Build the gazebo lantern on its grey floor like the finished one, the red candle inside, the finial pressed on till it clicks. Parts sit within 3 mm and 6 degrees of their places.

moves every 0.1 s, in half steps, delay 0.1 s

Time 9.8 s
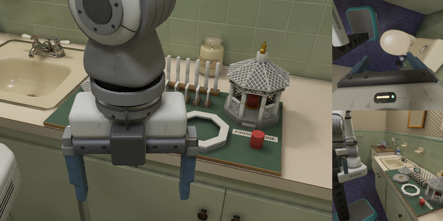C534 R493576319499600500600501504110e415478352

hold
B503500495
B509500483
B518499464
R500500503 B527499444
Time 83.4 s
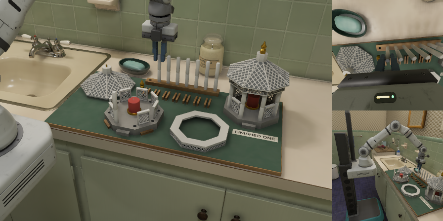C534 R496624513500600500596500472012e450512453

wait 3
R500500500
hold
hold
R500478500
R499456497
R490444488
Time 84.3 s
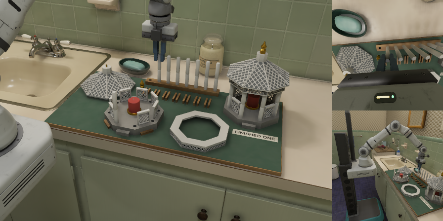C534 R496622513500600500596500472012e449510451

R479448471
R464450448
R451454427
R441460415
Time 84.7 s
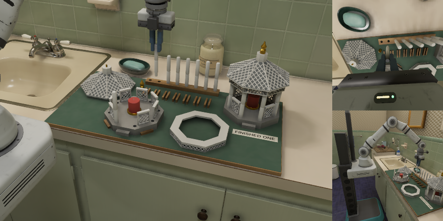C534 R491611506500600500596500472012e442499442

R438468412
R438474410
R438478410
R438482410
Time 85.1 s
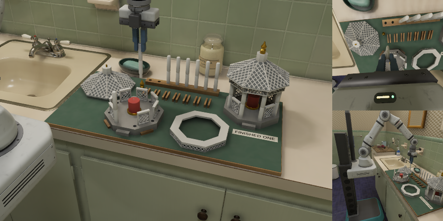C534 R478605487500600500596500472012e432487428

R436486409
R438490410
R439496414
R451506432
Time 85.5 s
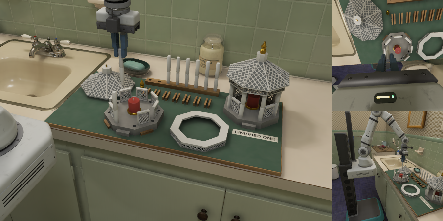C534 R467602471500600500596500472012e423481417

R467516453
R484518475
R495514490
hold
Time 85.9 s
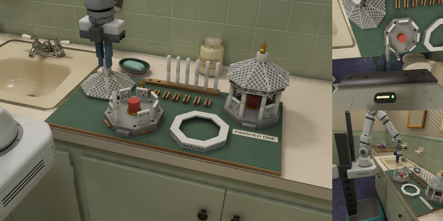C534 R459605460500600500596500472012e419478411

hold
hold
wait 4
R501504498
R501512496
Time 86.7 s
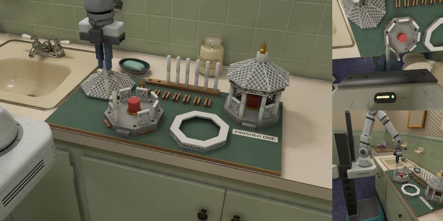C534 R459605459500600500596500472012e419478411

R501528496
R500544500
R500552500
R500550500
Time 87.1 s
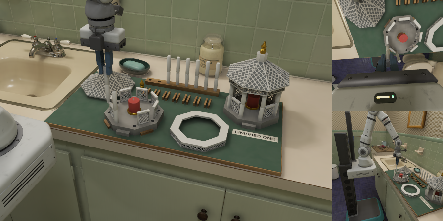C534 R460612459499600500596500472012e423481416

R500538500
R500524500
R500516500
R500516500
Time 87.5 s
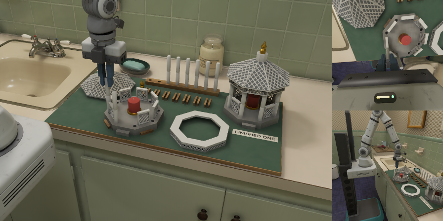C534 R460619459499600500596500472012e427483420

R500518500
R500516500
R500508500
hold
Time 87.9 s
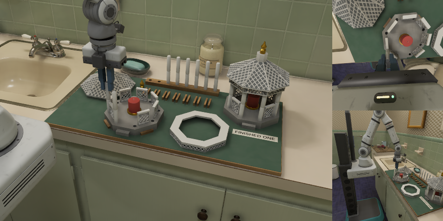C534 R460623459499600500596500472012e429484422

hold
R500502500500500500514
hold
hold
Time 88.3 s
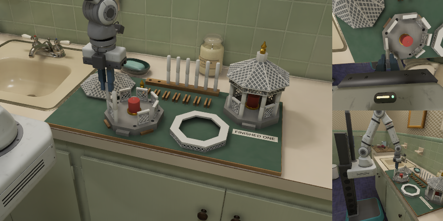C534 R460623459500600500596500472021e429484423

hold
R500486500
R500462500
R503446503
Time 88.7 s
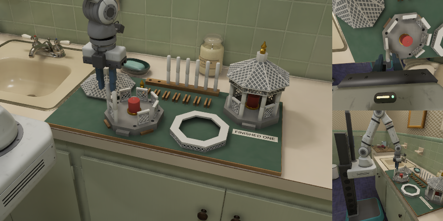C534 R460620459500600500596500472026e427483420

R510446512
R528456532
R551466558
R566476575
